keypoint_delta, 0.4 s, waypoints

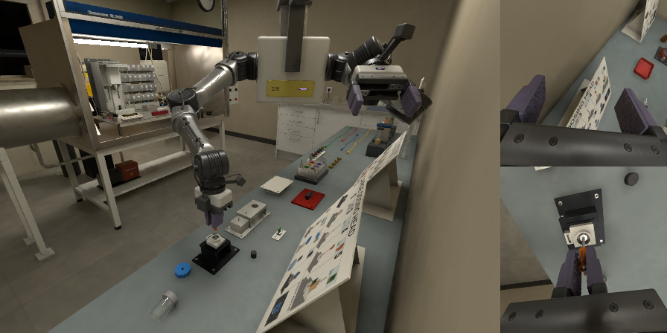R -98 410 560, 0 100 -1, 82 0 -58, 11. L 268 70 477, -9 51 -85, -99 0 11, 94. Base. Camera 1394, 0 39 92, 100 -1 0

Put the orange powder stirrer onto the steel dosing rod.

R499533499510500496493500509 L500499500 B500500500
